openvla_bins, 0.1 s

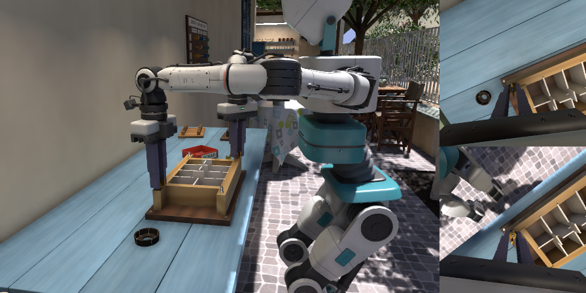R 58 21 1099, 1 96 26, -83 15 -53, 18. L -159 91 855, 1 96 26, 43 -24 87, 18. Base. Camera 403, -1 -96 -26

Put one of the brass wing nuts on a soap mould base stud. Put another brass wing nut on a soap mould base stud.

128 128 128 128 128 128 83 128 128 128 128 128 128 83 128 128 128
